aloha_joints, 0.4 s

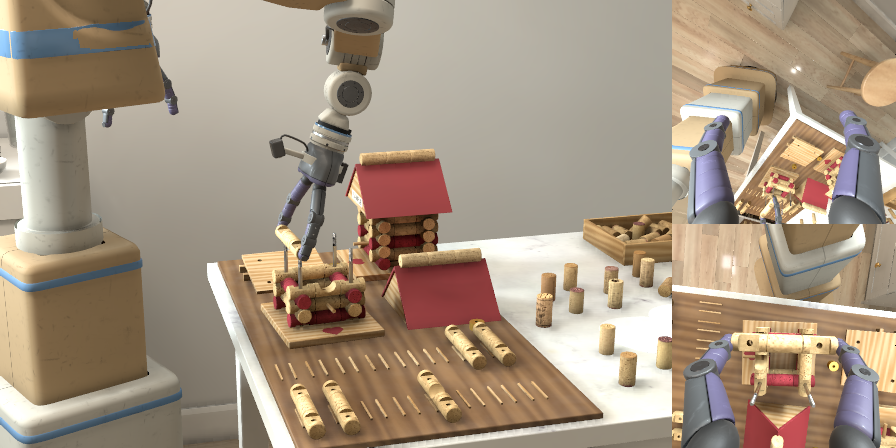R joints 75 19 -108 79 -69 12 78, 302 -175 149, -36 12 -93, 32 95 0, 113, tips 0 -65 147, 0 65 148. L joints 107 46 -123 128 -66 -3 -3, 299 302 270, 0 0 -100, 98 18 0, 126, tips 0 75 146, 0 -74 147. Torso joints 645. Base. Camera -611 -1517 658, 57 77 -29, 80 -60 -1
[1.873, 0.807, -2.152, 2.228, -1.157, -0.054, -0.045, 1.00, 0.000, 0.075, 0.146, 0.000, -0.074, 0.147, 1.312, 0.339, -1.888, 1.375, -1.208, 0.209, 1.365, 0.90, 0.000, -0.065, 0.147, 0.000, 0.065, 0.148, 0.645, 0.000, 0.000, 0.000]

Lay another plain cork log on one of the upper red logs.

[1.872, 0.807, -2.152, 2.228, -1.157, -0.055, -0.045, 1.00, 0.000, 0.075, 0.146, 0.000, -0.074, 0.147, 1.302, 0.330, -1.895, 1.351, -1.199, 0.209, 1.351, 0.78, 0.000, -0.028, 0.148, 0.000, 0.008, 0.144, 0.645, 0.000, 0.000, 0.000]
